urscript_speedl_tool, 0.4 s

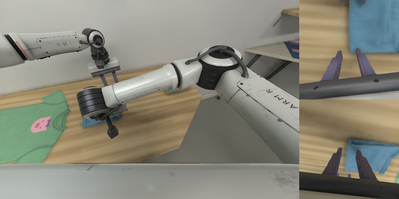R -166 429 240, -13 90 41, -95 0 -30, 40. L -204 427 381, 4 99 -12, -89 -2 -45, 40. Base. Head 0 54. Camera 1266, 0 81 59, 100 0 0

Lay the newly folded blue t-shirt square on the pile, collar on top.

speedl(in_tool([0.001, 0.008, 0.008, 0.00, 0.00, 0.00]), a=5) # right
rq_move(175) # right
speedl(in_tool([0.009, 0.023, 0.012, 0.00, 0.00, 0.36]), a=5) # left
rq_move(175) # left
set_base([0.000, 0.000, 0.000])
set_head([0.00, 0.00])
